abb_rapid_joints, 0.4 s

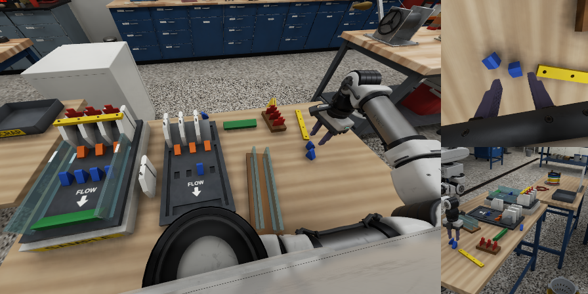R joints 99 97 -84 87 -83 96 -106, 561 -465 74, 0 0 -100, 100 8 0, 42. Torso joints 523. Base. Head -10 52. Camera 244 -14 508, 61 -11 -78, -18 -98 0
MoveAbsJ [99.2,97.3,-83.8,86.7,-83.1,96.4,-106.1], vmax, fine, tool0;
g_MoveTo 41.7;
Set_torso [522.5];
Set_base [0.0,0.0,0.0];
Set_head [-10.4,51.5];

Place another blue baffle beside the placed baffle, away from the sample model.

MoveAbsJ [99.2,96.8,-84.1,87.0,-83.5,95.9,-106.1], vmax, fine, tool0;
